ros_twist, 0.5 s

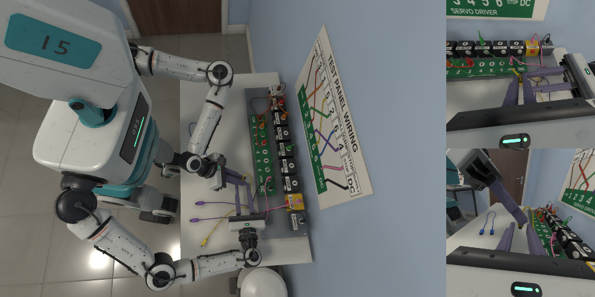R 496 -58 118, -22 96 -18, 98 22 0, 33. L 491 -37 137, 72 4 -70, 22 -96 18, 11. Base. Camera 446 -267 1069, -5 35 -93, 99 16 1

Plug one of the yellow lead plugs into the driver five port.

right_twist: {linear: {x: -0.056, y: -0.163, z: 0.009}, angular: {x: -0.65, y: 0.10, z: -0.09}}
right_gripper: {position: 0.033}
left_twist: {linear: {x: 0.012, y: 0.088, z: -0.008}, angular: {x: 0.09, y: 0.03, z: 0.00}}
left_gripper: {position: 0.000}
cmd_vel: {linear: {x: 0.000, y: 0.000}, angular: {z: 0.000}}
